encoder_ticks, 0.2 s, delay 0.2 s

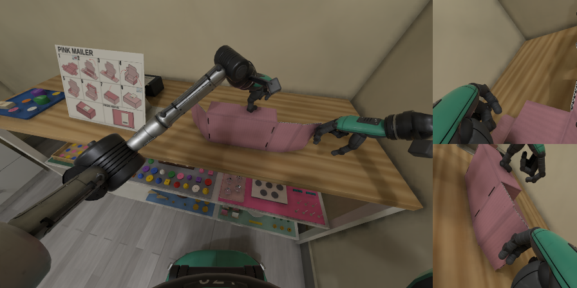R joints 3 46 26 116 79 -84 -32, 436 -349 94, 11 10 -99, 74 65 15, 42, tips 15 18 124, 23 75 125, 7 76 125, -9 40 66, -21 39 59. L joints 69 4 -52 84 43 -68 12, 567 -151 155, 17 -17 -97, -64 73 -24, 26, tips 15 -19 107, 16 -77 108, 7 -44 74, -10 -41 66, -21 -39 59. Torso joints 240. Base. Head 0 41. Camera 138 0 440, 66 0 -75, 0 -100 0
2080,2567,2346,3373,2950,1095,1686,42,15,18,124,23,75,125,7,76,125,-9,40,66,-21,39,59,2833,2094,1452,3003,2533,1280,2181,26,15,-19,107,16,-77,108,7,-44,74,-10,-41,66,-21,-39,59,240,0,0,2048,2049,2517

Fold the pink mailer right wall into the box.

2247,2602,2197,3206,2993,1104,1596,42,15,18,124,23,75,125,7,75,125,-9,40,66,-21,39,59,2817,2100,1446,3007,2526,1293,2184,35,21,-8,107,16,-77,108,7,-44,74,-10,-41,66,-21,-39,59,240,0,0,2048,2047,2517
